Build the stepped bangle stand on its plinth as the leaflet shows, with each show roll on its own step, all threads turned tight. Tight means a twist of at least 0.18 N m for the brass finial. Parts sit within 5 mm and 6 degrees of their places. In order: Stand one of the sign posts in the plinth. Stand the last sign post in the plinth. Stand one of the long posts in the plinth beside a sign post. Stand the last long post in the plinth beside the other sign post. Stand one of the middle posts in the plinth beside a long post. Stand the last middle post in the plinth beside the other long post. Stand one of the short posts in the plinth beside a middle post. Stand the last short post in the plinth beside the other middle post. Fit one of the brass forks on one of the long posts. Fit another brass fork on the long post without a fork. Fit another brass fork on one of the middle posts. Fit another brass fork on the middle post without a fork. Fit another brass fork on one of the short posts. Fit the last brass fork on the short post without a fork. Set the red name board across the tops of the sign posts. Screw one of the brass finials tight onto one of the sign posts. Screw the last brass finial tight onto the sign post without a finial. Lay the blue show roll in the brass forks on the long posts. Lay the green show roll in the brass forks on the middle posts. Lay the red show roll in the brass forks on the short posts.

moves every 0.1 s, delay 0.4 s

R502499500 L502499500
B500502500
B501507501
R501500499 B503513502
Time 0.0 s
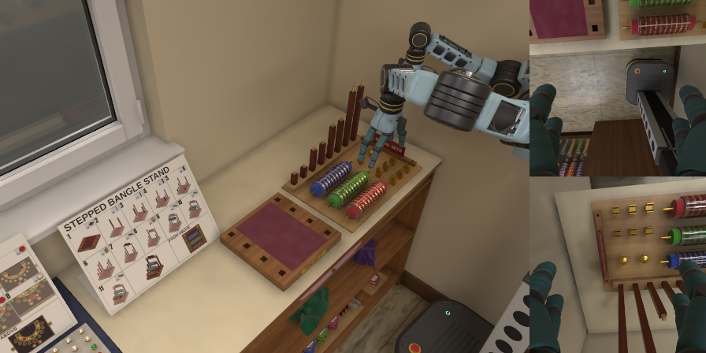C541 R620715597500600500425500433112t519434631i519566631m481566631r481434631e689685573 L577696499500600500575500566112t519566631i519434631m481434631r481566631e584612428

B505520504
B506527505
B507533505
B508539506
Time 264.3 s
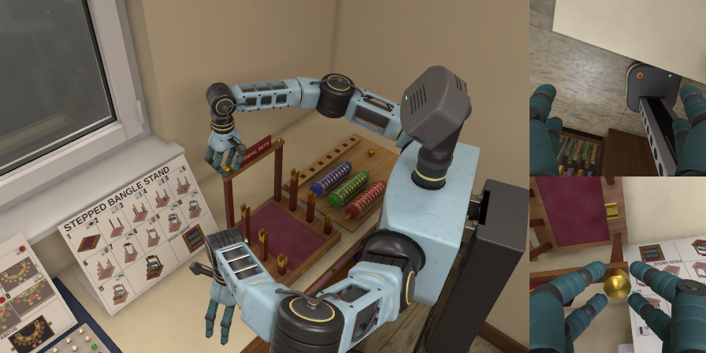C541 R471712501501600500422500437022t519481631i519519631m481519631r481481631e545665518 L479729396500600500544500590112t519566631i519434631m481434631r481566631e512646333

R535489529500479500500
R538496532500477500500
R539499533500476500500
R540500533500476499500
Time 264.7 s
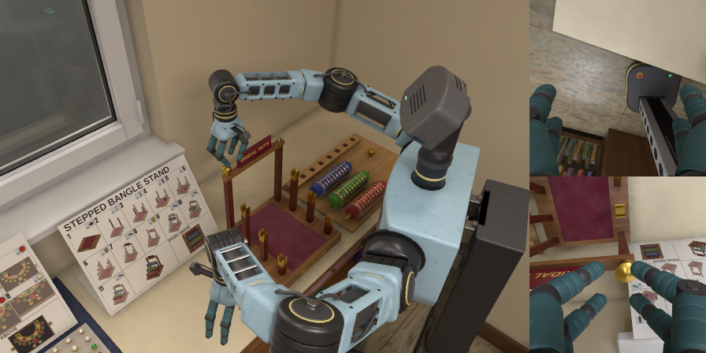C541 R474703504500600500427500432024t519480631i519520631m481520631r481480631e547662520 L478729396500600500544500590112t519566631i519434631m481434631r481566631e512646333

R540500533500475499500
R540499533500475499500
R540499533500475499500
R540500533500476499500
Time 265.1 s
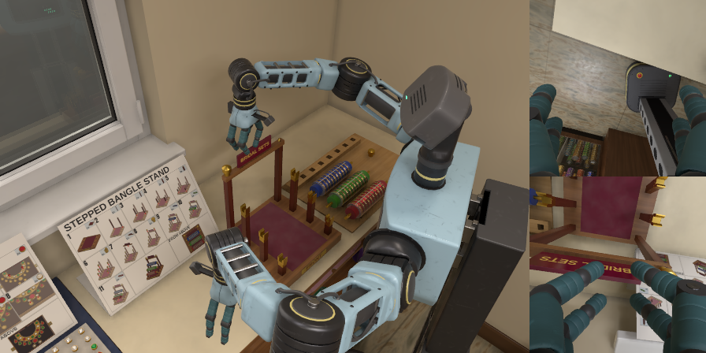C541 R486702514499600500447500415024t519480631i519520631m481520631r481480631e558661533 L479729397500600500544500590112t519566631i519434631m481434631r481566631e512646333

R539500533500476499500
R539500533500475499500
R539500533500475499500
R539500533500475499500
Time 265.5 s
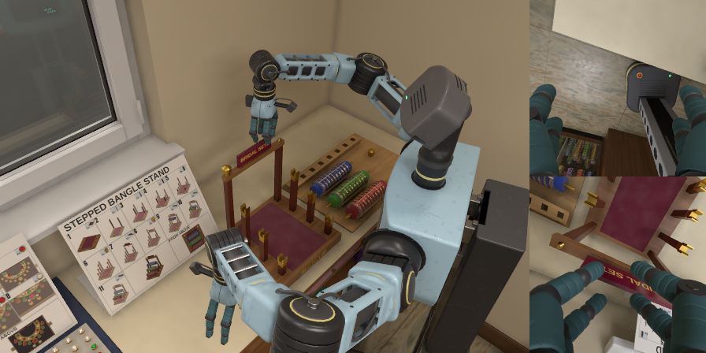C541 R499701525499600500473500404024t519480631i519520631m481520631r481480631e570663543 L479729397500600500544500590112t519566631i519434631m481434631r481566631e512646333

R539500532500476499500
R539501532500476499500
R539504532500476499500
R539508532500476500500
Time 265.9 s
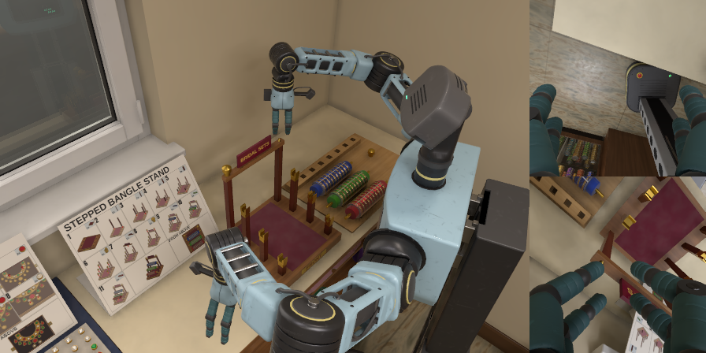C541 R512702536499600500501500400024t519480631i519520631m481520631r481480631e584665549 L479729397500600500544500590112t519566631i519434631m481434631r481566631e512646333

R539513531500476500500
R540519531500476499500
R540524530501475499500
R539528530501475499500
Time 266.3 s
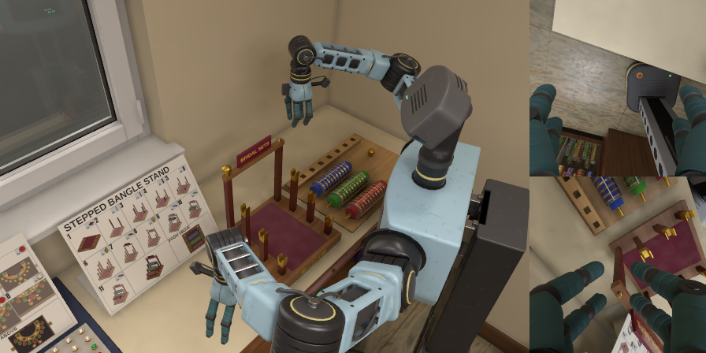C541 R525702547499600500529500404024t519480631i519520631m481520631r481480631e597668553 L479729397500600500544500590112t519566631i519434631m481434631r481566631e512646333

R539529530501476500500
R539530530500476500500
R540530529500476500500
R539530529501476500500
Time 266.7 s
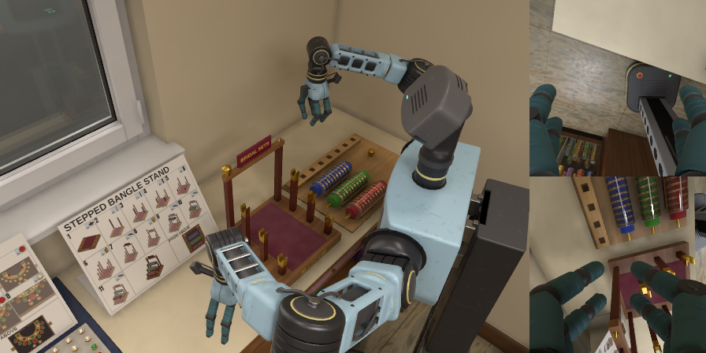C541 R538709557499600500555500417024t519480631i519520631m481520631r481480631e611673553 L479729397500600500544500590112t519566631i519434631m481434631r481566631e512646333

R539531529501476500500
R539530530501475500500
R539530530501475500500
R540530530501475499500
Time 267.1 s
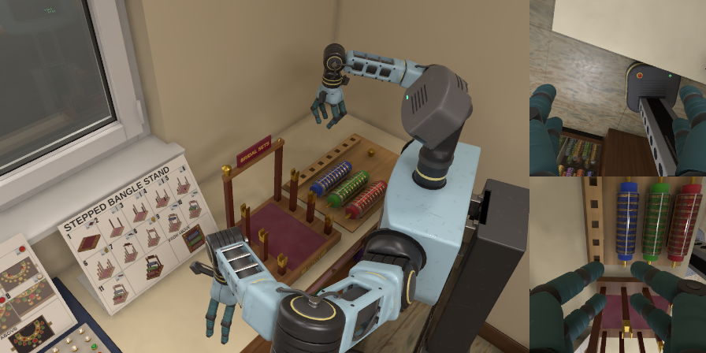C541 R551719567499600499576500436024t519480631i519520631m481520631r481480631e623676551 L479729397500600500544500590112t519566631i519434631m481434631r481566631e512646334

R540530529501476499500e518505491 Le499500501
R539530529501476500500
R539530529500476500500
R539531530501476500500
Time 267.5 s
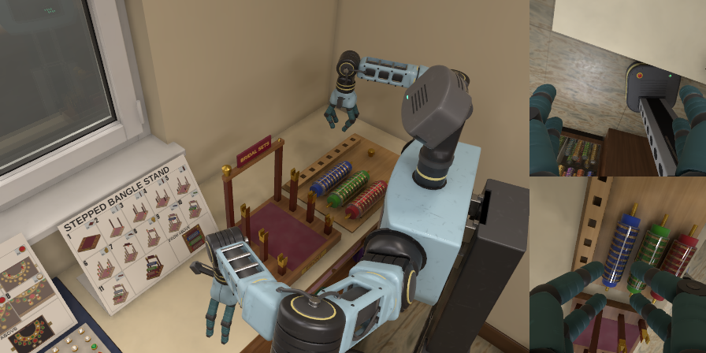C541 R564730578499600499592500460024t519480631i519520631m481520631r481480631e633678547 L479729397500600500544500590112t519566631i519434631m481434631r481566631e512646334

R539530530501476500500
R539530530501476500500
R539530529501475500500
R538531528501475500500
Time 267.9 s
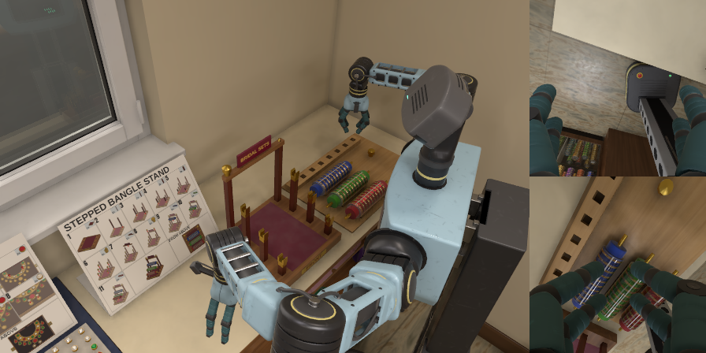C541 R577741588500600499599500487024t519480631i519520631m481520631r481480631e639679544 L479729397500600500544500590112t519566631i519434631m481434631r481566631e512646334

R536533527501476500500
R531536524501477500500
R525538521501478501500
R518537516501480500500
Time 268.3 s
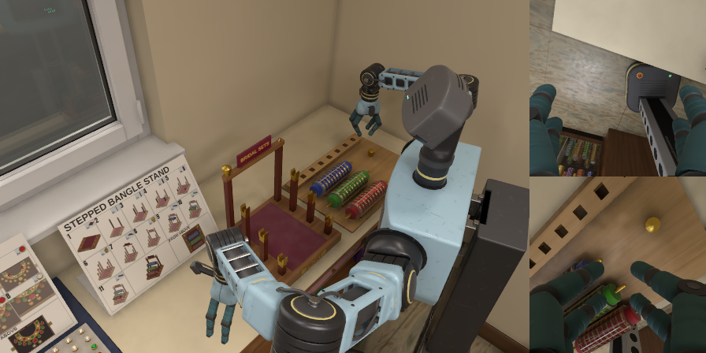C541 R590751598500600499599500516024t519480631i519520631m481520631r481480631e641679543 L479729397500600500544500590112t519566631i519434631m481434631r481566631e512646334

R513534511501483500500
R509528507501487500500
R506521504501491500500
R503511502
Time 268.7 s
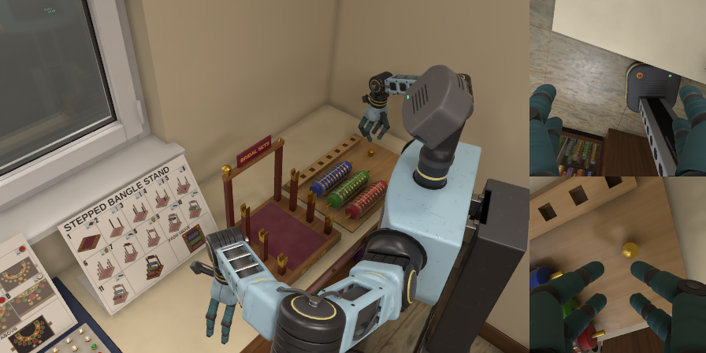C541 R600764606500600499591501541024t519480631i519520631m481520631r481480631e637680545 L479729397500600500544500590112t519566631i519434631m481434631r481566631e512646334

R502505501501497500500
hold
hold
hold
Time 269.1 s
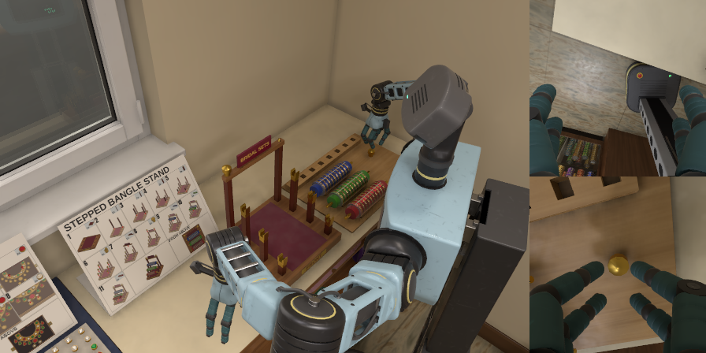C541 R603773609500600499584500554024t519480631i519520631m481520631r481480631e632682548 L479729397500600500544500590112t519566631i519434631m481434631r481566631e512646334

hold
hold
R500498498
R499498497
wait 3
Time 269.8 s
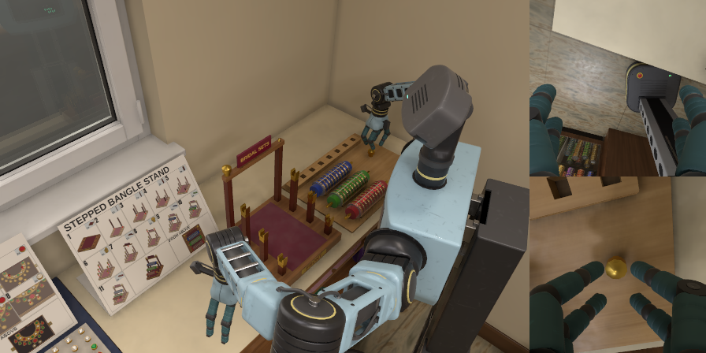C541 R604774609500600500583500556024t519480631i519520631m481520631r481480631e631682548 L479729397500600500544500590112t519566631i519434631m481434631r481566631e512646334

R500499499
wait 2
R500506499
R500513499
R500519500
R500520501501500500500
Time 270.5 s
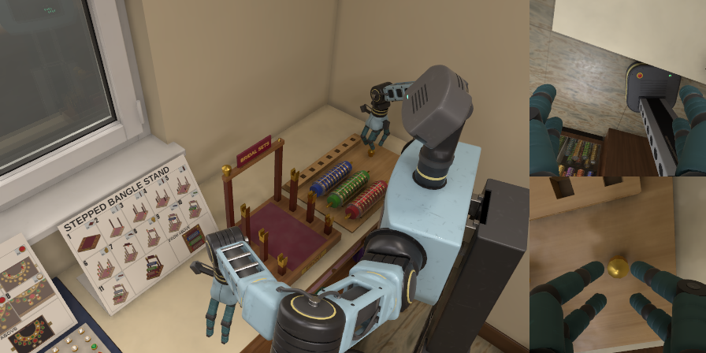C541 R603774609500600500583500556024t519480631i519520631m481520631r481480631e631682548 L479729397500600500544500590112t519566631i519434631m481434631r481566631e512646334

R499518501
R500514500
R500509499
hold
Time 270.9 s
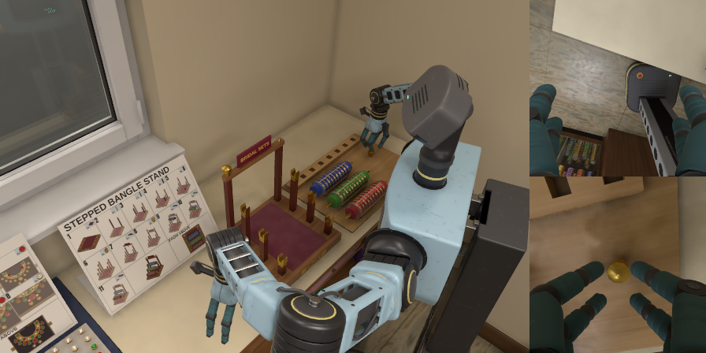C541 R603778609500600499583500556024t519480631i519520631m481520631r481480631e628683549 L479729397500600500544500590112t519566631i519434631m481434631r481566631e512646334

hold
R501499499
hold
hold
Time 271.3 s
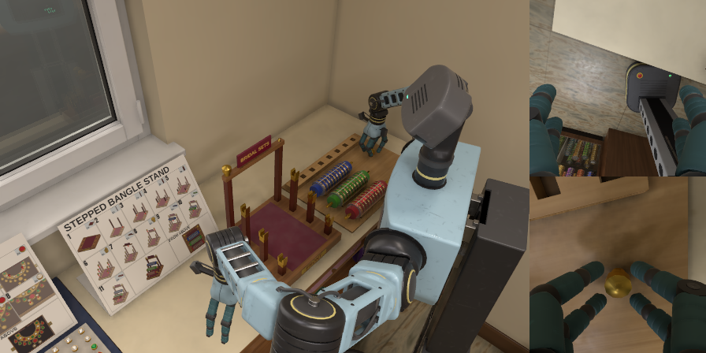C541 R603783609500600500583500556024t519480631i519520631m481520631r481480631e625685550 L479729397500600500544500590112t519566631i519434631m481434631r481566631e512646334

Rt500506500i500495500m500494500r500506500
hold
Rt500506500i500495500m500494500r500506500
Rt500506500i500495500m500494500r500506500
Rt500506500i500495500m500494500r500506500
Rt500506500i500495500m500494500r500506500
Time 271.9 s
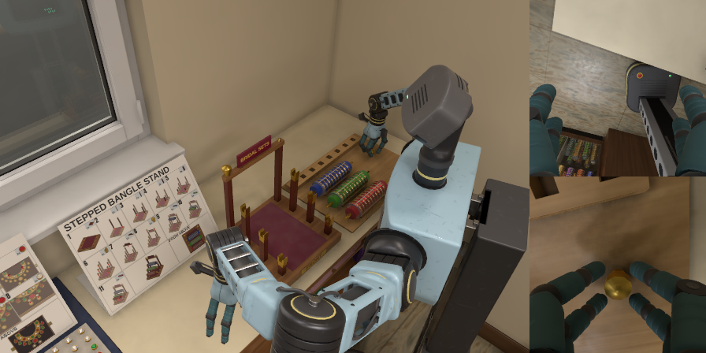C541 R603784609500600500583500556019t519483631i519518631m481518631r481483631e624685550 L479729397500600500544500590112t519566631i519434631m481434631r481566631e512646334

Rt500506500i500495500m500494500r500506500
Rt500505499i500495500m500499499r500501499
Rt500502499i500498499m500497498r500503498
Rt500504497i500494497m500492496r500508496
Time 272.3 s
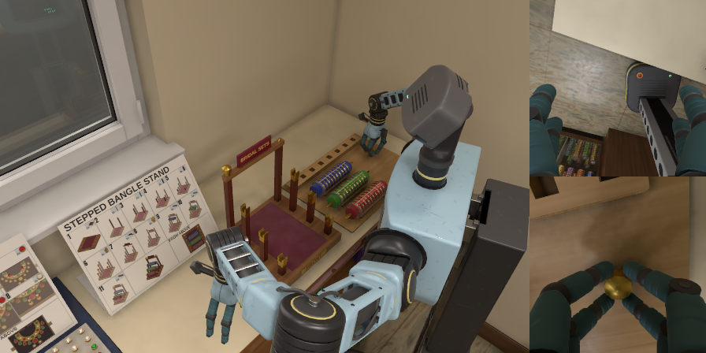C541 R603784609500600500583500556006t519490631i519512631m481511632r481489632e624685550 L479729397500600500544500590112t519566631i519434631m481434631r481566631e512646334

Rt500507497i500490495m500487495r500513495
Rt500508496i500488494m500486494r500514494
R500494499
R500487499t499507497
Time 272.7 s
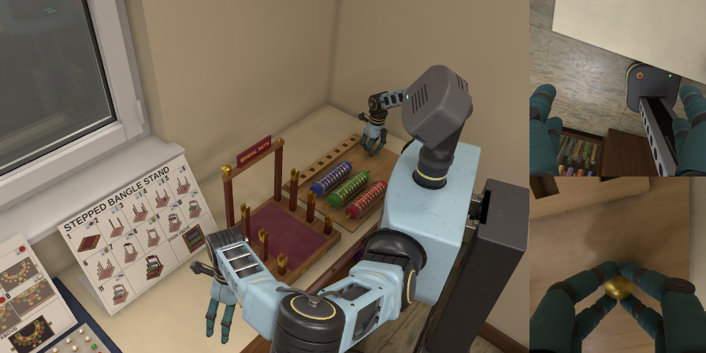C541 R603784609500600500583500556000t519493631i519510631m481510631r481491631e624685550 L479729397500600500544500590112t519566631i519434631m481434631r481566631e512646334

R499477498m500488494
R497467496500498500500
R493461491500493500500
R487460486500487500500
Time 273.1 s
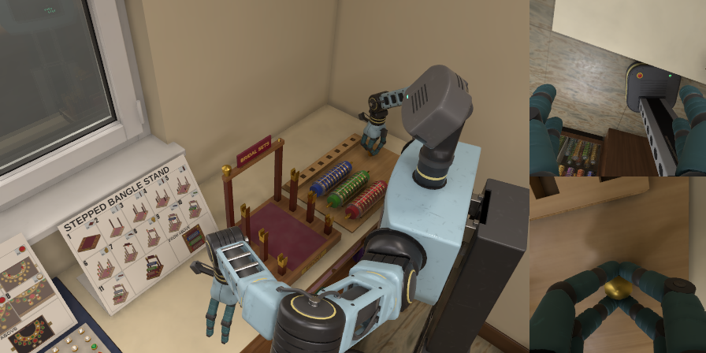C541 R603783610500600500583500556000t519495630i519508630m481507631r481494630e625685550 L479729397500600500544500590112t519566631i519434631m481434631r481566631e512646334

R480462481500482500500
R476466478500478500500
R475469477500477500500
R474471476499476500500
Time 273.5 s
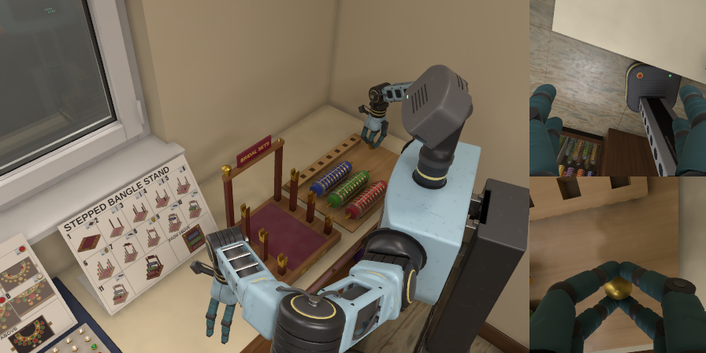C541 R601773608500600500580500559000t519495630i519508630m481507630r481494630e631682548 L479729397500600500544500590112t519566631i519434631m481434631r481566631e512646334

R473472476499476500500
R474472475499476500500e504501497
R474473475499476500500e502502497
R474473475499476500500
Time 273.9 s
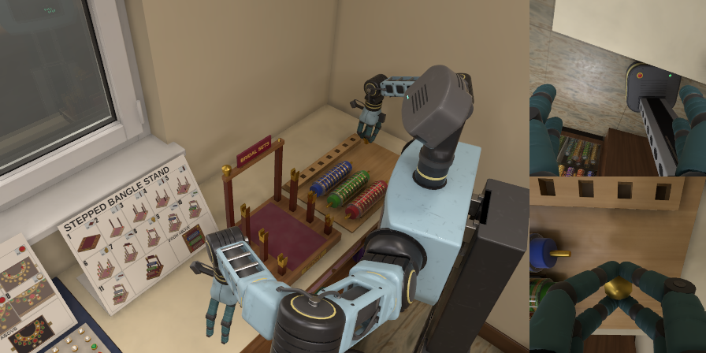C541 R593761602500600501564499577000t519495630i519508630m481507630r481494630e638680545 L479729397500600500544500590112t519566631i519434631m481434631r481566631e512646334

R473472476499476500500
R473472476499476500500
R474472475499476500500
R474472475499476500500
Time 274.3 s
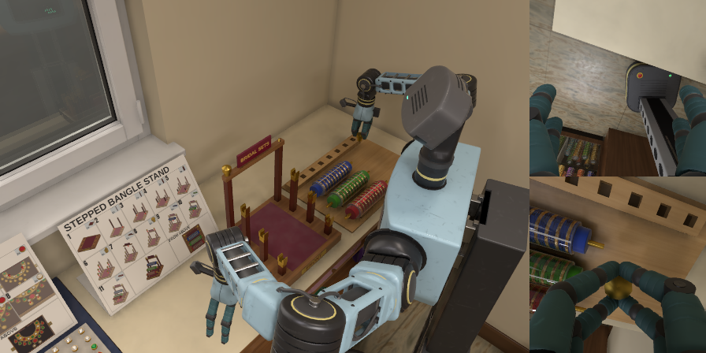C541 R584752594500600501540499592000t519495630i519508630m481507630r481494630e640679544 L479729397500600500544500590112t519566631i519434631m481434631r481566631e512646334

R474473475500476500500
R474473476500476500500
R474473476500476500500
R474472476499476500500
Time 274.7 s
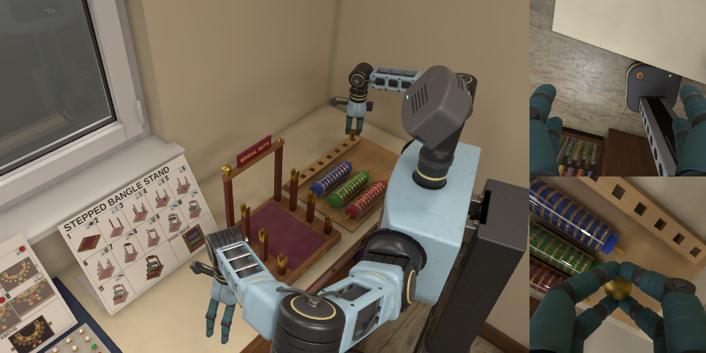C541 R575743586500600500513500599000t519495630i519508630m481507630r481494630e639679544 L479729397500600500544500590112t519566631i519434631m481434631r481566631e512646334

R474472476499476500500
R474472476499476500500
R474473476500476500500
R475473475500476500500
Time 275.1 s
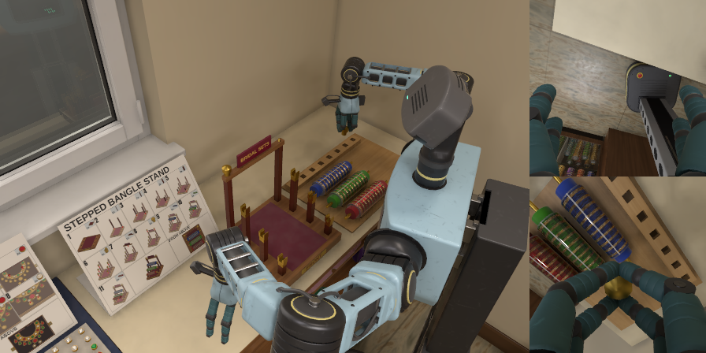C541 R566734578500600501485499599000t519495630i519508630m481507630r481494630e636679546 L479729397500600500544500590112t519566631i519434631m481434631r481566631e512646334

R475473475500476500500
R474472476499476500500
R474472476499476500500
R474472476500477500500
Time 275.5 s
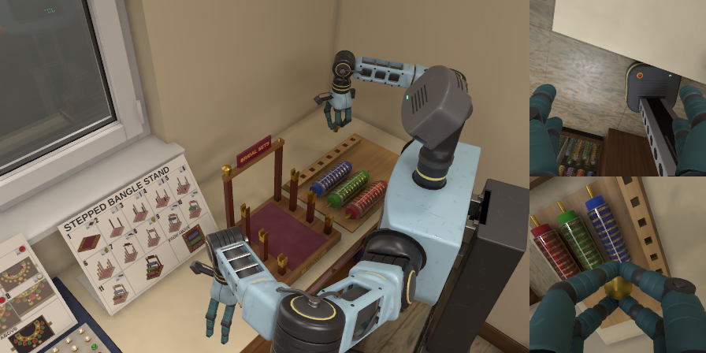C541 R557725571500600501458500591000t519495630i519508630m481507630r481494630e631678548 L479729397500600500544500590112t519566631i519434631m481434631r481566631e512646334

R475473476500477500500e473491505
R474473476500476500500e472487504
R472475477500476500500e469488504
R470478478500476500500e466490503
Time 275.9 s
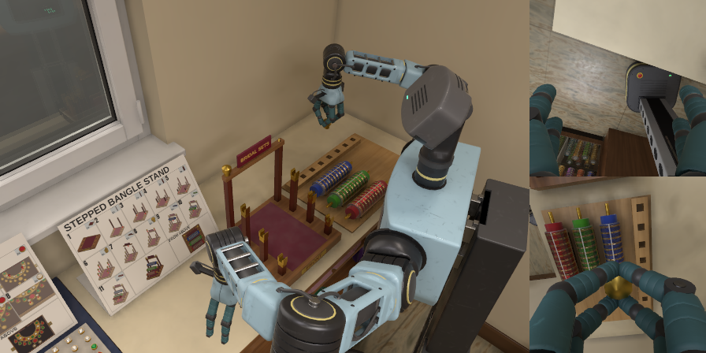C541 R548716563500600500434500575000t519495630i519508630m481507630r481494630e623677551 L479729397500600500544500590112t519566631i519434631m481434631r481566631e512646334

R466483479500476500500e462489501
R461489480499476500500e458490499
R457493482500477501500
R455498484500478501500
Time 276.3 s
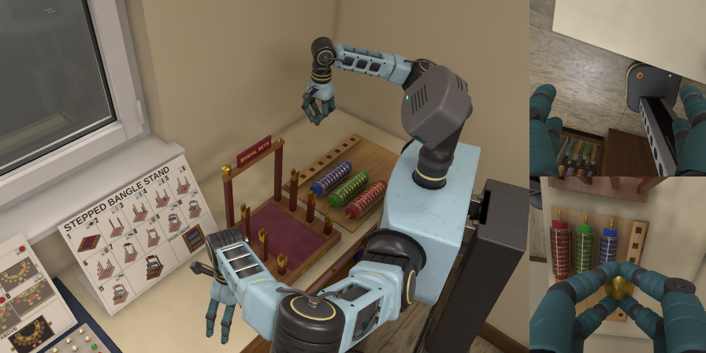C541 R539707556500600501416500555000t519495630i519508630m481507630r481494630e614673553 L479729397500600500544500590112t519566631i519434631m481434631r481566631e512646334

R457501485500480501500
R462503488500483501500
R469503490500486501500
R477503493500489501500
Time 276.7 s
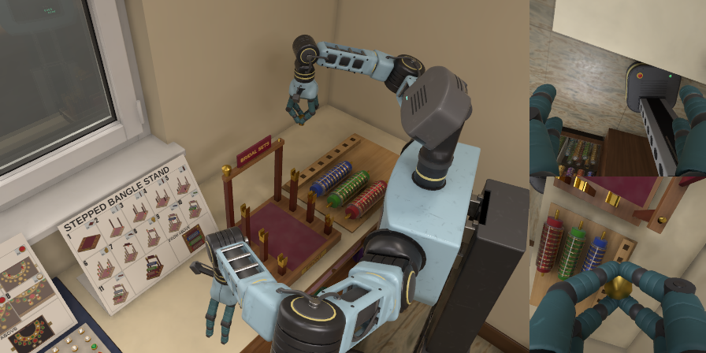C541 R525704550501600500404501529000t519495630i519508630m481507630r481494630e600670553 L479729397500600500544500590112t519566631i519434631m481434631r481566631e512646333

R485502496500493501500
hold
hold
R501499499
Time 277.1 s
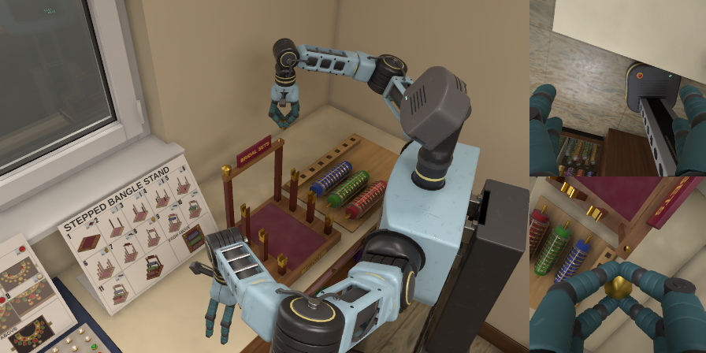C541 R512705546501600500401501510000t519495630i519508630m481507630r481494630e587668551 L479729397500600500544500590112t519566631i519434631m481434631r481566631e512646333

hold
hold
hold
hold
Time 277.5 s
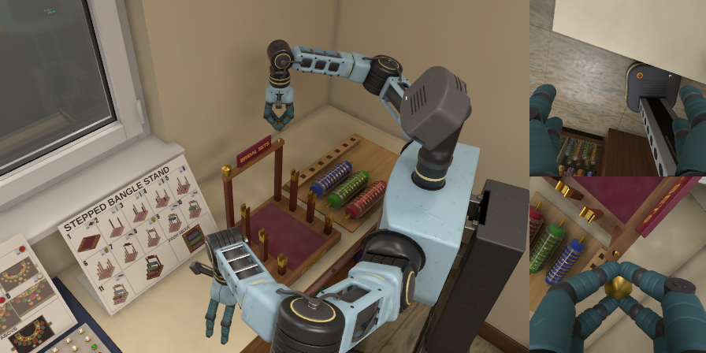C541 R509705545500600500400500506000t519495630i519508630m481507630r481494630e583668550 L479729397500600500544500590112t519566631i519434631m481434631r481566631e512646333

hold
R502500501
hold
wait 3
R501505490501500500500
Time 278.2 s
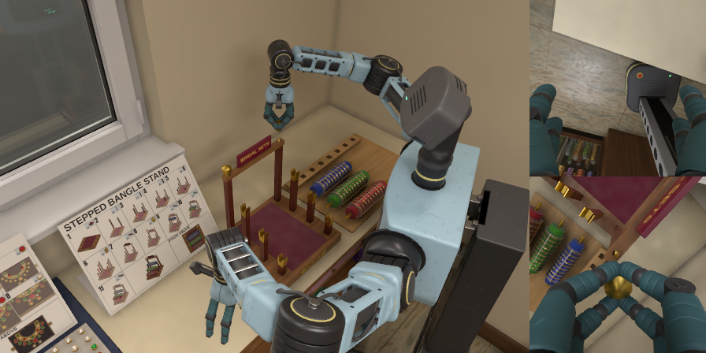C541 R509705545500600500400500506000t519495630i519508630m481507630r481494630e583668550 L479729397500600500544500590112t519566631i519434631m481434631r481566631e512646333

R502510483
R502512483
R502510490
R502507496
R501505499
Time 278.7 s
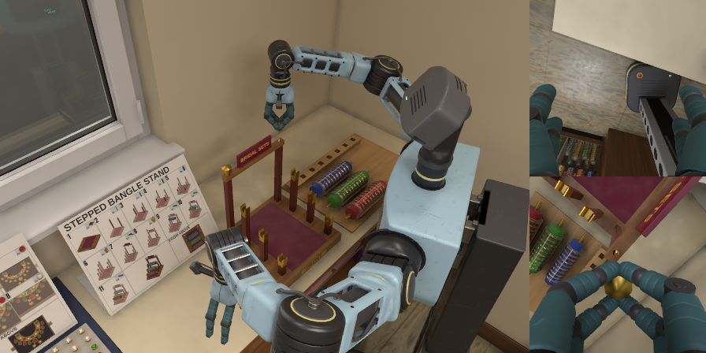C541 R509706545500600500400500506000t519495630i519508630m481507630r481494630e584669550 L479729397500600500544500590112t519566631i519434631m481434631r481566631e512646333

R501504500
R501504500
R501505500
R502505500
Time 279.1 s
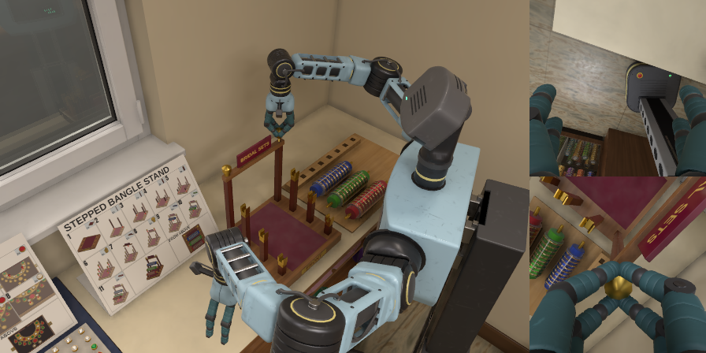C541 R509709541500600501400500506000t519495630i519508630m481507630r481494630e584670550 L479729397500600500544500590112t519566631i519434631m481434631r481566631e512646333

hold
hold
R501500499
hold
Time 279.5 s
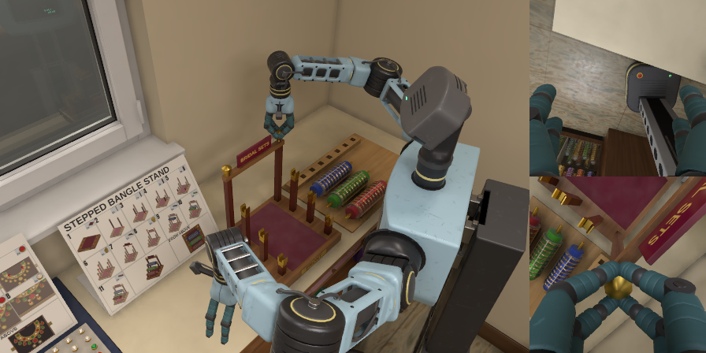C541 R509711541500600501400500506000t519495630i519508630m481507630r481494630e584670550 L479729397500600500544500590112t519566631i519434631m481434631r481566631e512646333

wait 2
R501500500500522500500
R501500500500545500500
R501500500500563500500
R501500499500569501500
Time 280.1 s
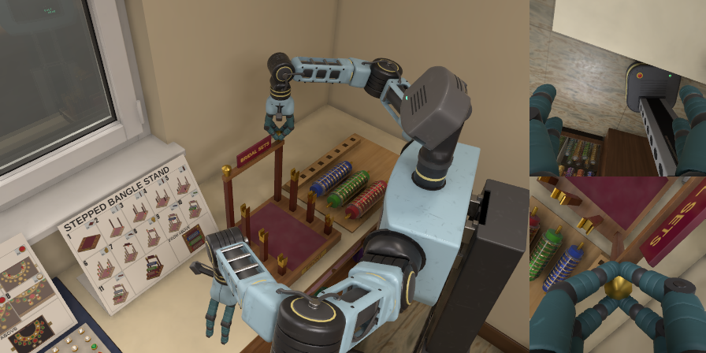C541 R509712541500600501400500506000t519495630i519508630m481507630r481494630e584671550 L479729397500600500544500590112t519566631i519434631m481434631r481566631e512646333

R501500499500570501500e500497500
R501499499500570501500
R502499500500570500500
R501500500500570500500
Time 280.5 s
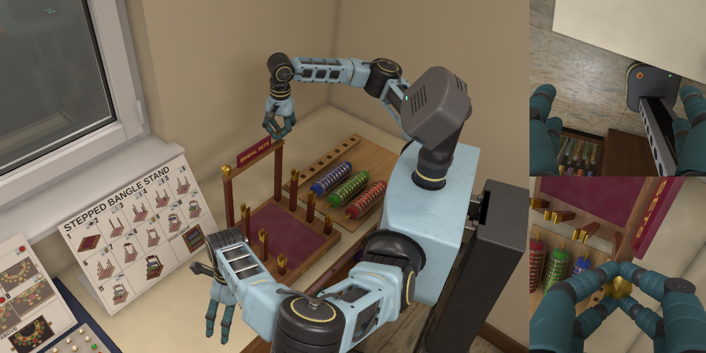C541 R509712541500600500410500544000t519495630i519508630m481507630r481494630e584671550 L479729397500600500544500590112t519566631i519434631m481434631r481566631e512646333

R501500500500570500500
R501499499500570501500
R502499499500570501500e501497500
R502499500500570501500
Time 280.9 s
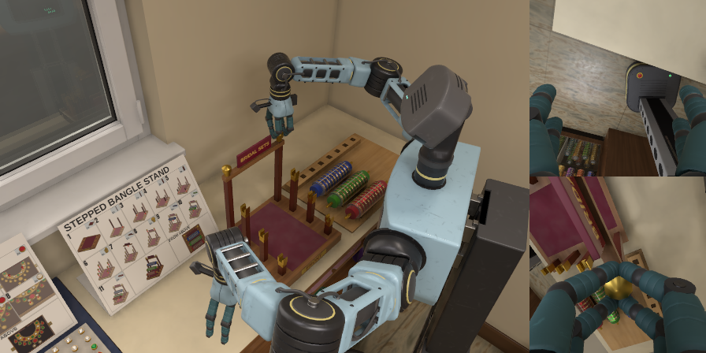C541 R509712541500600500470500596000t519495630i519508630m481507630r481494630e584670550 L479729397500600500544500590112t519566631i519434631m481434631r481566631e512646334

R501499500500570500500
R501500500500571500500
R501499499501571500500
R501499499501570500500e500496499
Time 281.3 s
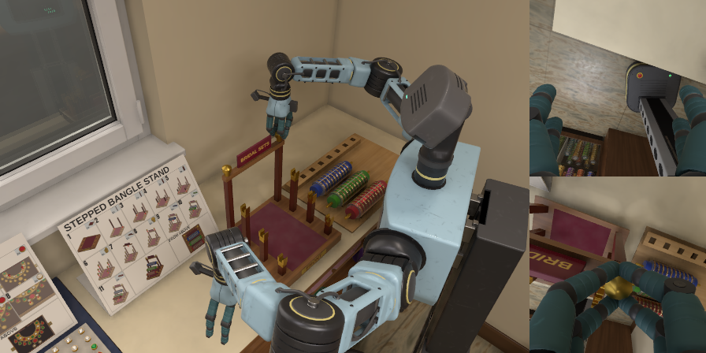C541 R509712541500600500549500587000t519495630i519508630m481507630r481495630e584670550 L479729397500600500544500590112t519566631i519434631m481434631r481566631e512646333

R502499499500570500500
R501499500500570500500
R502499500500570500500
R501499500500570500500
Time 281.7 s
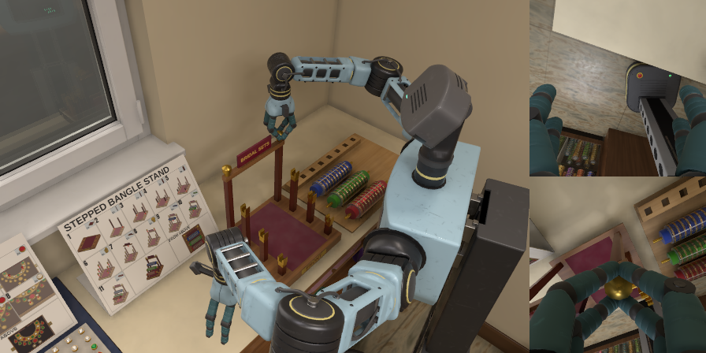C541 R509712541500600500597500523000t519495630i519508630m481507630r481494630e584670550 L479729397500600500544500590112t519566631i519434631m481434631r481566631e512646334

R501499499500570500500
R501499499500571500500e499496499
R501499499500571500500
R501499500500571501500
